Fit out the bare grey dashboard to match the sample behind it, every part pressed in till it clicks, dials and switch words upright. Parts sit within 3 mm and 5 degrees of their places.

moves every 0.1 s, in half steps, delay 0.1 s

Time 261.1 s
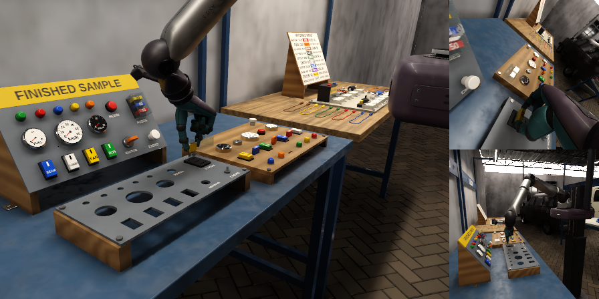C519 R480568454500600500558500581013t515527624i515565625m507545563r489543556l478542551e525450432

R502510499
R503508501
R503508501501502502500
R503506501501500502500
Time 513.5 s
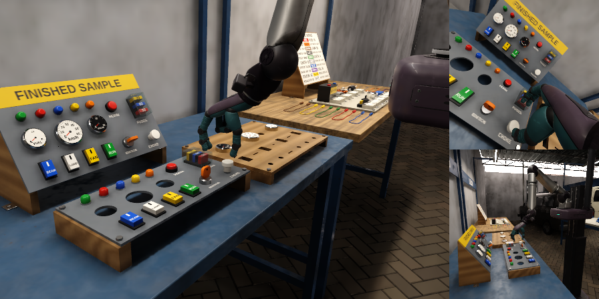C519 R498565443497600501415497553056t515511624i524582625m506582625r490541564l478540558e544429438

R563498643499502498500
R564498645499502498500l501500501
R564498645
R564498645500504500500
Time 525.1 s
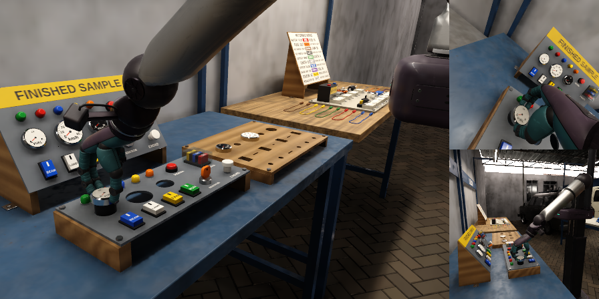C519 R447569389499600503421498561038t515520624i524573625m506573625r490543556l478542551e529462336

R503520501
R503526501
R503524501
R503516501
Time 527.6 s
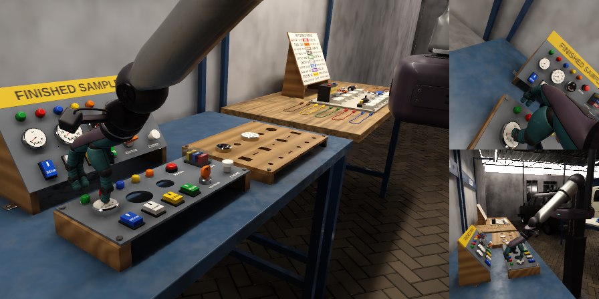C519 R440571395494600504419493558057t515510624i524582625m506582625r490540566l479539560e523463344

R505528502t500501500
R505528502
Rt500502500
Rt500503500
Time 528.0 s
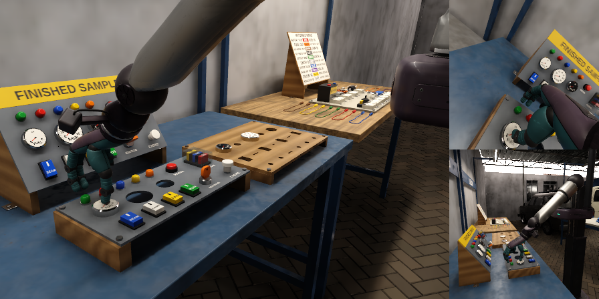C519 R440572395495600503419494558058t515509624i524582625m506582625r490540566l479539560e522464345

hold
R507524501t501504501
hold
R507520501t501498501i500506500m500506500
R507506501t501496501i500507500m500507500
R508490503t502495501
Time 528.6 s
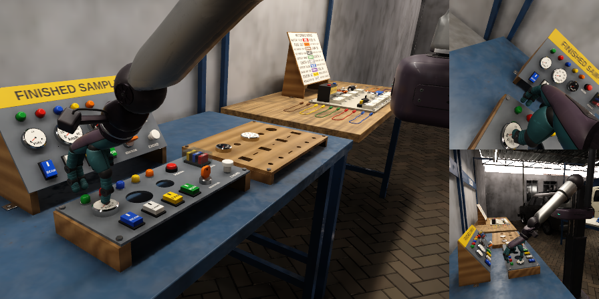C519 R440572395495600502418495558059t514510624i524583625m506583625r490540566l479539560e522463345

R511476506t501494501
R516464517t501493500
R534456546t500497500
R555462578t499500500
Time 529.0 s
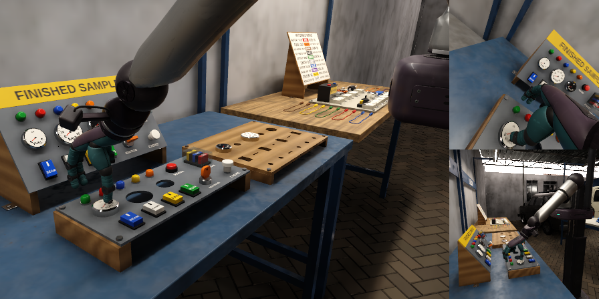C519 R440570395495600503419494558070t516504625i524589625m506589625r490540566l479539560e523461345

R573474607500500500500t499501500
R581484621
R586490626e490410705
R586492626497498499500
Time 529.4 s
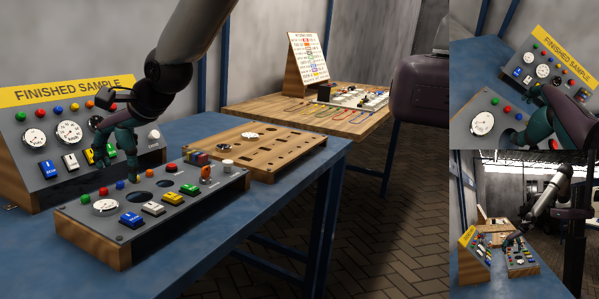C519 R451566412495600504419494558070t515504625i524589625m506589625r490540566l479539560e519441372

R587494628
R587494629
R587496629497500499500
R588496631
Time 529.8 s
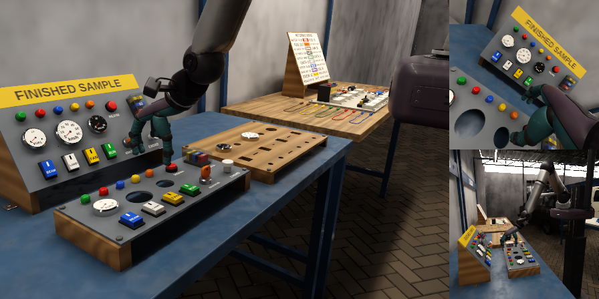C519 R465565432496600503418494557070t515504625i524589625m506589625r490540566l479539560e523434402

R588498631
R591498632498500496500
R589498633
R591498632
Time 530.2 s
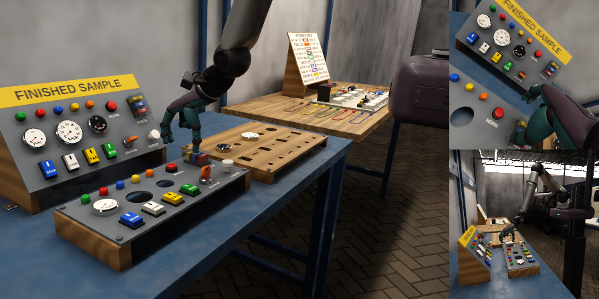C519 R476565450496600503418495558070t515504625i524589625m506589625r490540566l479539560e529432419

R589498633497500499500
R589498633497500499500
R589498633
R591500632499500498500
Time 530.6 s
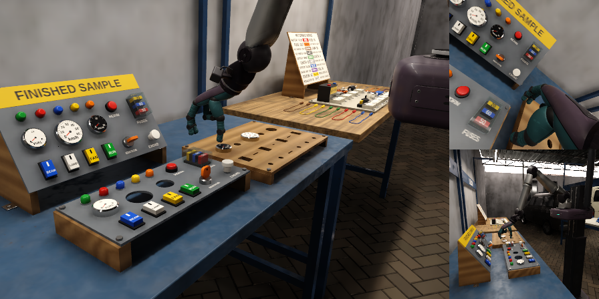C519 R491565472498600502418497558070t515504625i524589625m506589625r490540566l479539560e547432444

R589498633499500498500
R591500632
R589500633497500499500
R591506632
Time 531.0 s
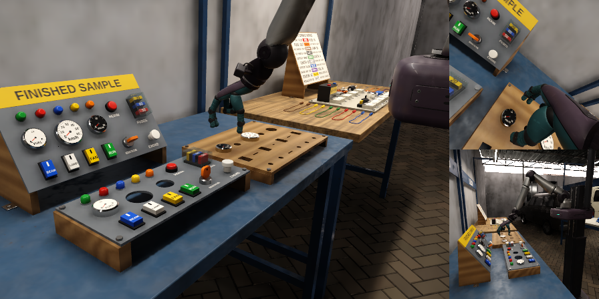C519 R505565493499600501418499557070t515504625i524589625m506589625r490540566l479539560e567436459

R587520628
R580540618500502500500
R559560585
R537570551
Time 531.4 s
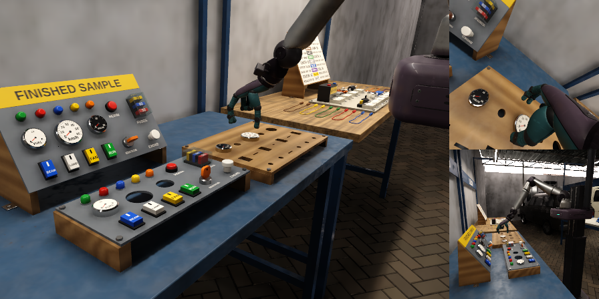C519 R518569512500600500418500558070t515504625i524589625m506589625r490540566l479539560e587448470

R517562523
R508544507
R503524501
hold
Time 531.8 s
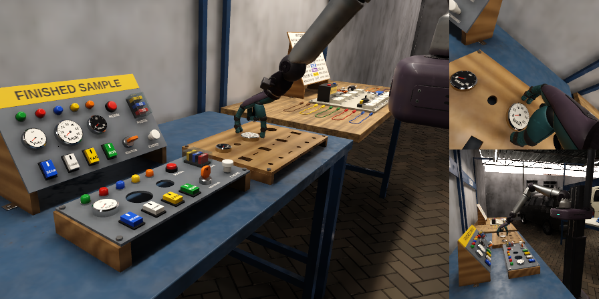C519 R521578517499600500418500558070t515504625i524589625m506589625r490540566l479539560e590456474

hold
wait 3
R500498496
R498498495
hold
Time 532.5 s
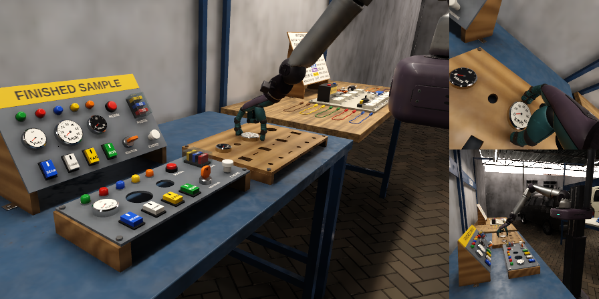C519 R521579517499600500419500558070t515504625i524589625m506589625r490540566l479539560e589456474

hold
hold
hold
Rt500502500i500495500m500495500
hold
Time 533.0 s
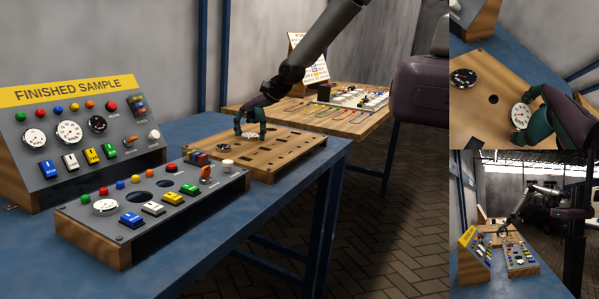C519 R521579517499600500419500558068t515505625i524588625m506588625r490540566l479539560e589456474

Rt500502500i500495500m500495500
Rt500502500i500495500m500495500
Rt500503500i500495500m500495500
Ri500495500m500495500
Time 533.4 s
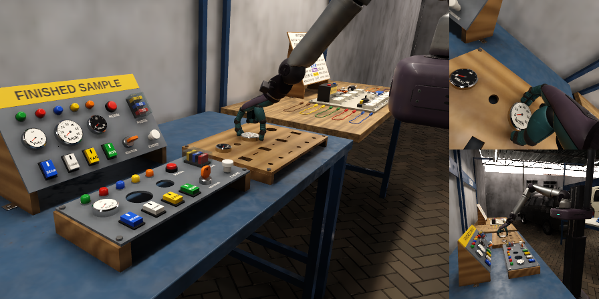C519 R521579517499600500419500558059t515507625i524581625m506581625r490540566l479539560e589456474

Rt500503500i500495500m500495500
Rt500503500i499500500m501500500
Ri499498500m500498500
Rt500512499i499493499m500493498r500501498l500501498
Rt501522497i499487498m500488497r500500497l501500497
Rt501525496i499486498m500486496r500500497l501500497
R501496497t502526496i499484498m500484497r500500497l501500497
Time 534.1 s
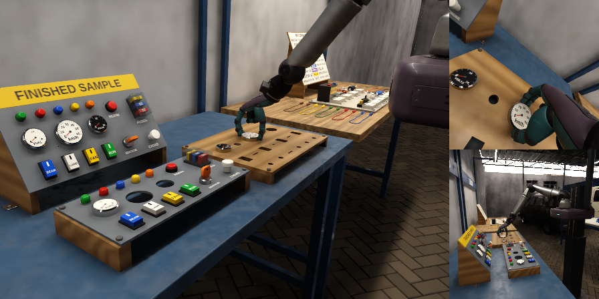C519 R521579517499600500419500558054t515510625i524579625m506579625r490540564l479539558e589456474

R501492497r500500497
R501482497r500500497l500500498
R503472497m499485496r500500497l500500498
R503458497
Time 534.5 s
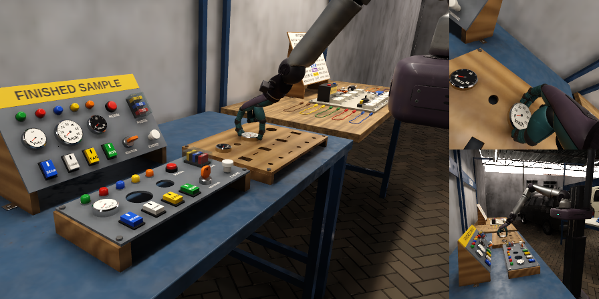C519 R521578517499600500419499558053t515511625i525578626m507579626r490540560l479539555e589455473

R503446497r500501498l500501498
R498430490
R491414476
R476412452t501527495r500501499l500501499
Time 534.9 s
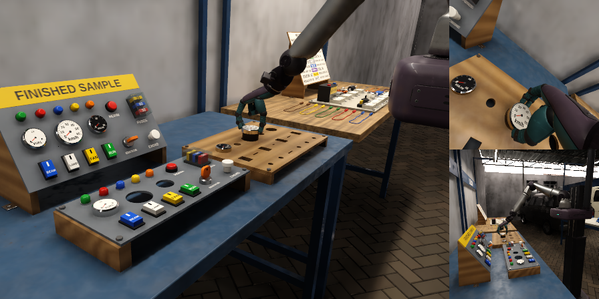C519 R521570516499600500419499558053t515510625i524578626m506578626r490541558l479540553e590447470

R456424417
R441448389
R430468369i498486497r499501499l500501499
R429484363
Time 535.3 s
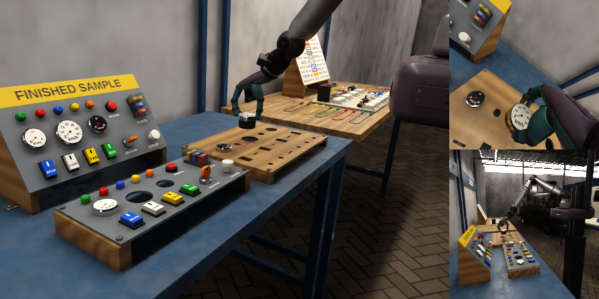C519 R515560506499600500418499558053t515510624i524578626m506578626r490541557l478541552e582436464

R427492359
R428494361
R427496359
R428496361
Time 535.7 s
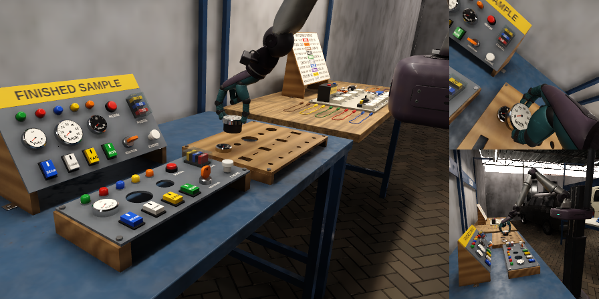C519 R502558483499600500419500558053t515510624i524577625m506578626r490542556l478542551e557426446

R427498359
R427498359
R427498359
R427498359
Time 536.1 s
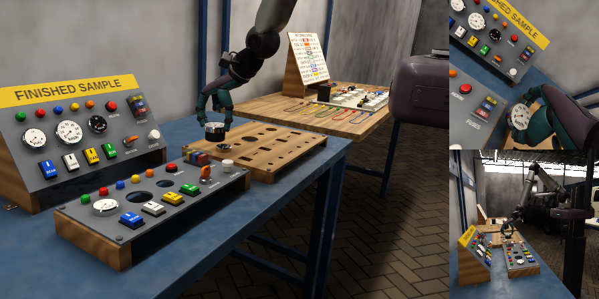C519 R490558461499600500419499558053t515510624i524577625m506578626r490542556l478542551e540424427

R428498361
R427498359
R427498359
R427498359
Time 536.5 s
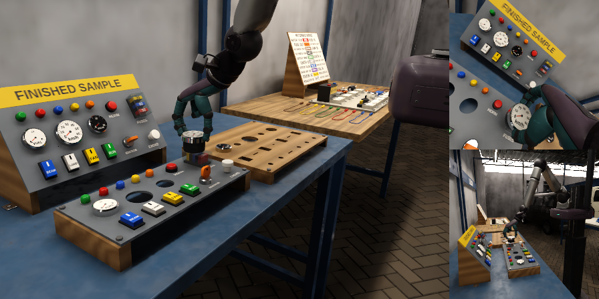C519 R480558443499600500419500558053t515510624i524577625m506578626r490542556l478542551e532425410

R427498359
R428502361
R428508361
R438522379
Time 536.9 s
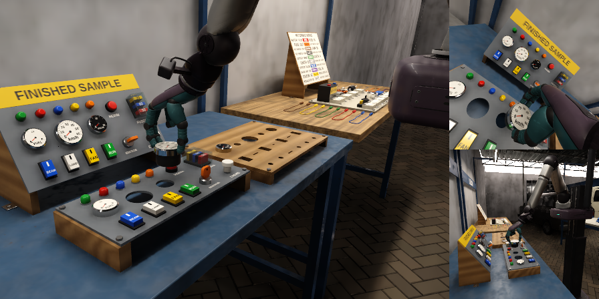C519 R468558421500600500419500558053t515510624i524577625m506578626r490542556l478542551e526428385

R454536409
R473542444
R488538475
R496526491
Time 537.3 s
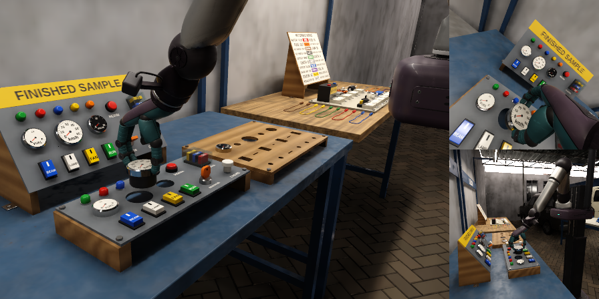C519 R459564404500600500419500558053t515510624i524577625m506578626r490542556l478542551e524439363

hold
hold
hold
hold
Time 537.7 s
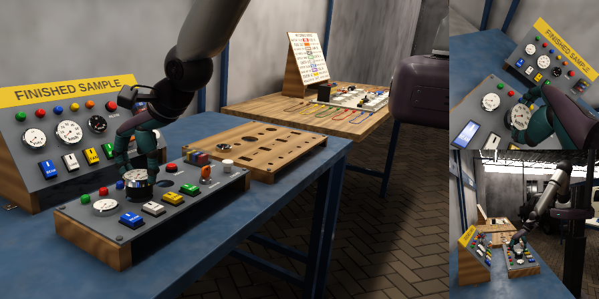C519 R459566404500600500419500558053t515510624i524577625m506578625r490542556l478542551e523441363

hold
R504498500
hold
hold
hold
R503498501
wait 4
R506498504t503528496i499487498r500501499
hold
hold
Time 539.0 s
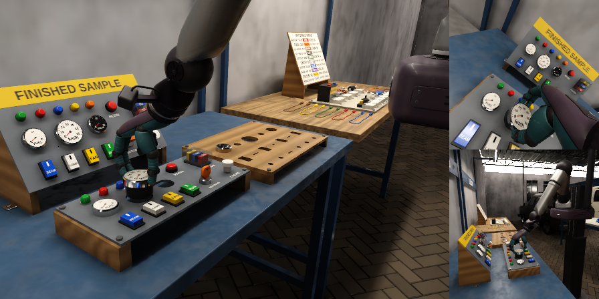C519 R459567404500600500419499558053t515510624i524577625m506578625r490542556l478542551e523441363

hold
hold
R501504502502500499500
R499508503504500498500
R497514503
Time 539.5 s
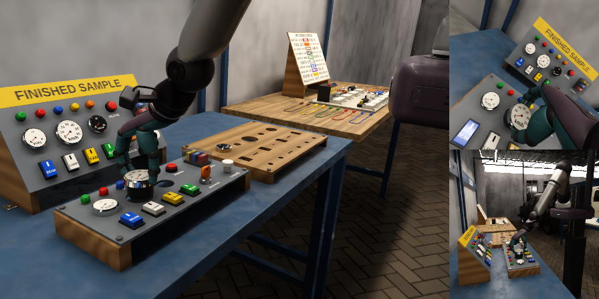C519 R459567404500600500419499558053t516510624i524577625m506578625r490543556l478542551e523441363

R499516503504500498500
R501512502
hold
hold
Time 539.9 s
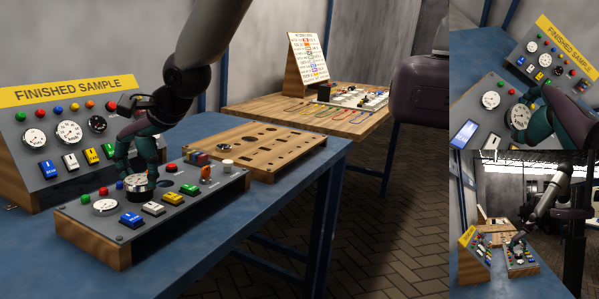C519 R458569405501600502418499558053t516510624i524577625m506578625r490543556l478542551e522444361

Rt500528496
hold
hold
R503510501500496500500
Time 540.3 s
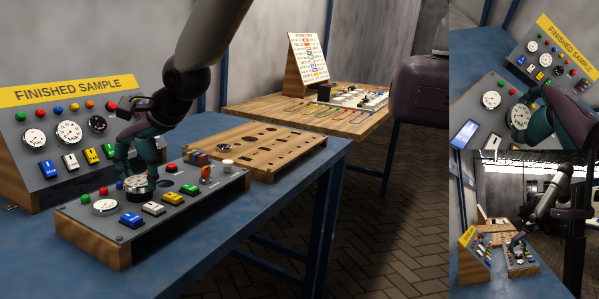C519 R458570404501600502419499558053t515510625i524577625m506578626r490543556l478542551e522445360

R503520501500494500500
R503526501
R503524503501496502500
R504516500
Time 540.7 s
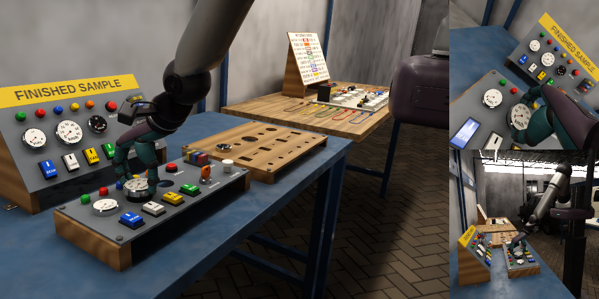C519 R458572405501600502417499556053t515510625i524577625m506578626r490543556l478542551e520446363

hold
hold
hold
hold
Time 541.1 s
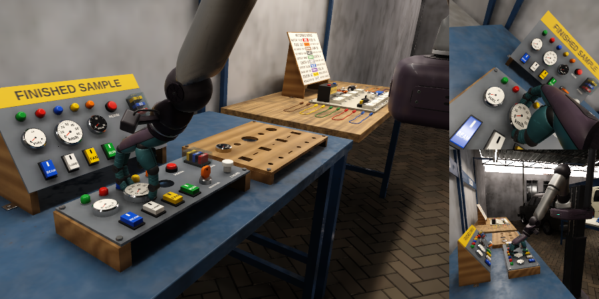C519 R458574404500600503417498556053t515510625i524577625m506578626r490543556l478542551e519447364

R503500501t500514499i500493499m500493498
Rt500499500i500499500m500499500
Rt500498500i500502500m500502500
R503496501t500496500i500504500m500504500
R504488500t500492500i500512500m500512500r500499502l500499501
R503476501t500493500i499511500r500498506l500500503
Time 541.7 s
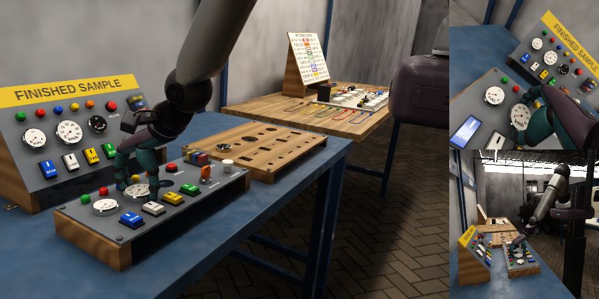C519 R458575405500600503417499556060t515506625i524581625m506581626r490543556l478542551e519447364

R497470503t500499500i499507500m500506500r500498506l500499504
R491468509i499501500r500498504l501498506
R473476523501502506500t500503500i500499500r500500504
R459484536503506512500r500500504l501500502
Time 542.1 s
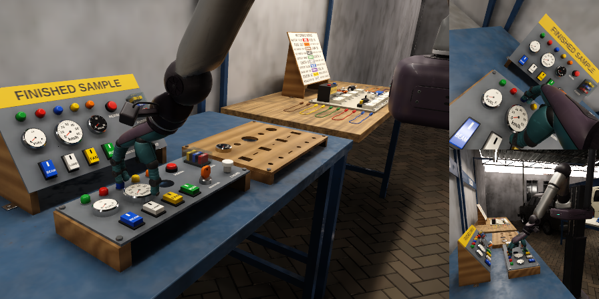C519 R458571405500600503417498555072t515503625i523590626m506590626r490540562l478540556e520444364

R459494536503506512500l500500502
R469502527r500500502
R484506514
R494510507
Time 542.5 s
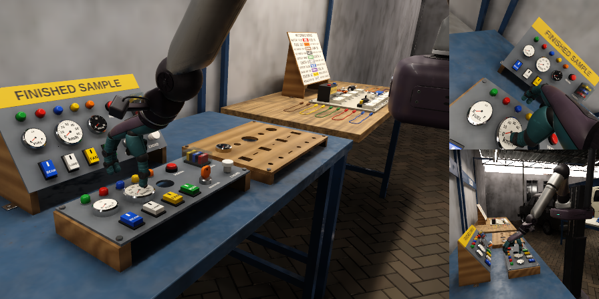C519 R451570410495600504418494557071t515504625i524589626m506589626r490540566l478539559e518447366

R500516504
R501522502
R503524501
R504528500t500502500
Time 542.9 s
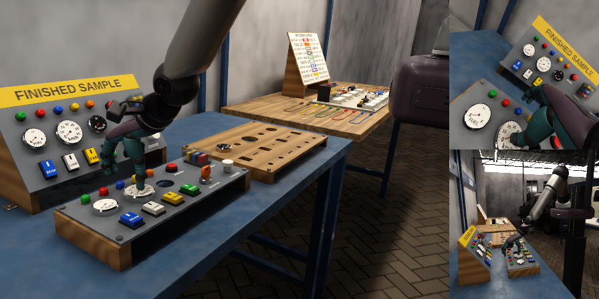C519 R450572411495600504419493558072t515502624i524589626m506589626r490540566l478539559e518449366

Rt500503500
hold
R508524499t500504501
Rt501505501
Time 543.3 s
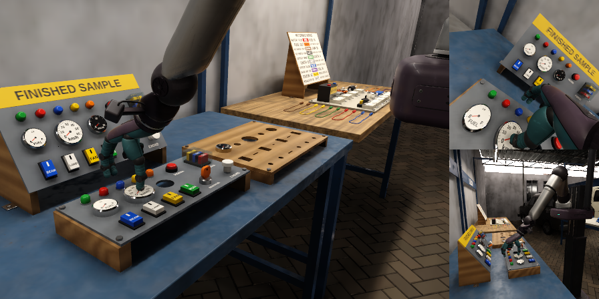C519 R450572411496600503419495558072t515502624i524589626m506589626r490540566l478539559e517449368

hold
Rt501506501
R508520499t501509501i500496500m500495500
R508506499t501507501
R507490501504500505500i500496500m500495500
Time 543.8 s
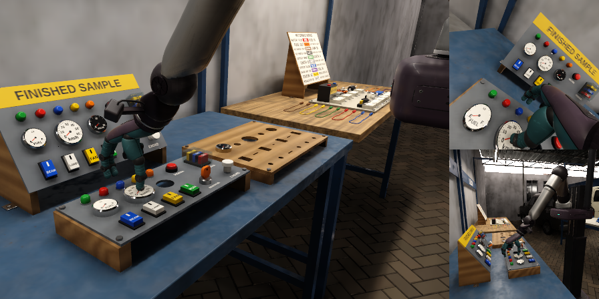C519 R450572411497600502418496558067t515504624i524586626m506586626r490540566l478539559e517449368

R509476505t500506500i500496500m500497500
R512464517
R530458541t500503500
R549460570501500502500t500503500i500498500m500497499l501500500
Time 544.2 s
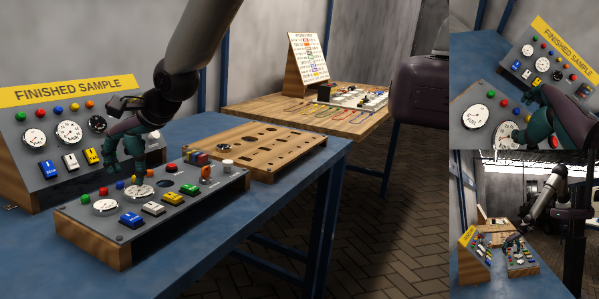C519 R452568412495600504418494558058t515510624i524583626m506583626r490540566l478539559e519445369

R567472599t501511500i500494500m500494499r500500498l501500498
R574482616497500499500t500504500i500498500m500498500r500500499l501500500
R580492622t500498500i500502500m500502500r500500501
R580496624497498497500r500500501
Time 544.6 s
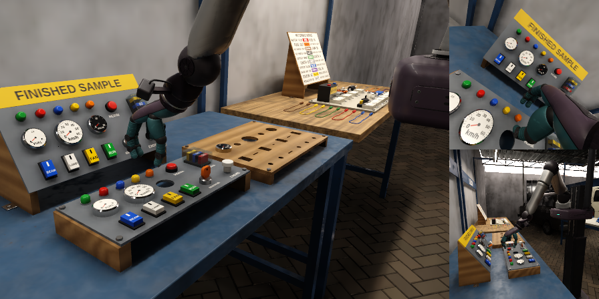C519 R462565429495600504419494558050t515515625i524580626m506580625r490540565l479539559e520436391

R583496625
R584496627497500497500
R584496627497500497500
R584498627
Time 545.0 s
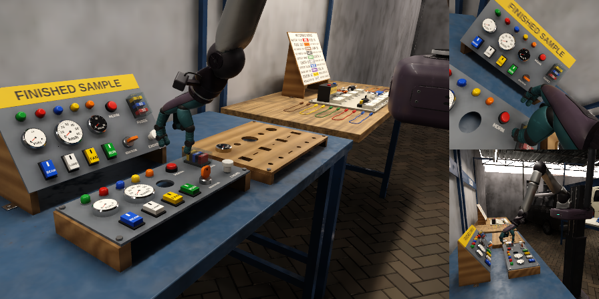C519 R473565446497600502418496558056t515511625i524582626m506582625r490540566l479539559e525433409

R584498627498500496500
R585500628498500496500
R585502628
R584508627497500497500
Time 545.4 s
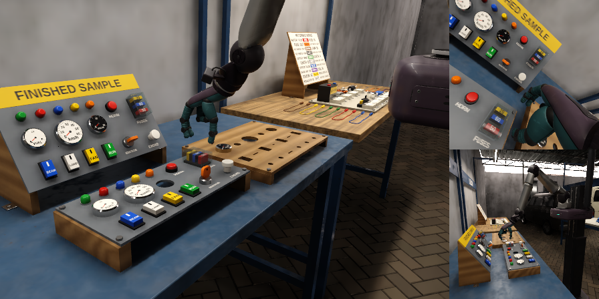C519 R487565467499600501418498558056t515511625i524582626m506582625r490540566l479539559e539432434

R579526620
R570546606
R553562577
R531568545
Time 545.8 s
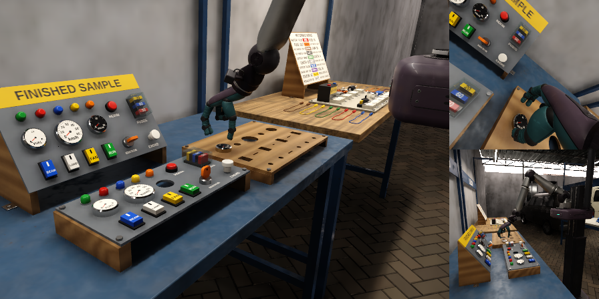C519 R498571485500600500418500557056t515511625i524582626m506582625r490540566l479539559e551438452

R515558519
R505540506
R503522501
hold
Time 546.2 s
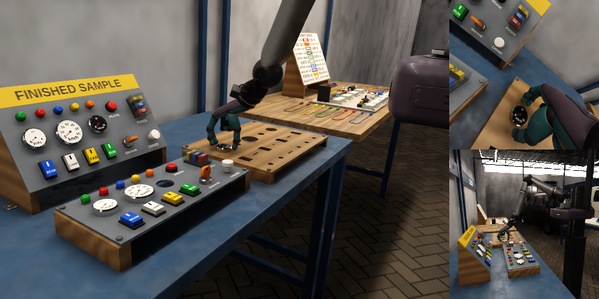C519 R500578487500600500418500557056t515511625i524582626m506582625r490540566l479539559e551445456

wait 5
R501498497
hold
hold
hold
